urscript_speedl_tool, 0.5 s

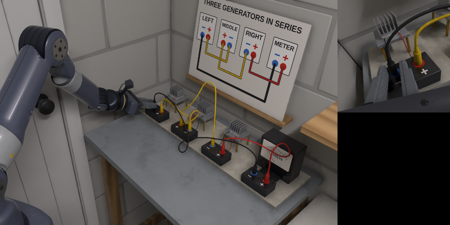R -67 697 1099, 80 38 47, 51 1 -86, 21. Camera 760, 0 56 83, 100 0 0

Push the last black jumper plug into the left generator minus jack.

speedl(in_tool([0.056, 0.054, -0.144, 0.01, -0.39, -0.12]), a=5)
rq_move(115)
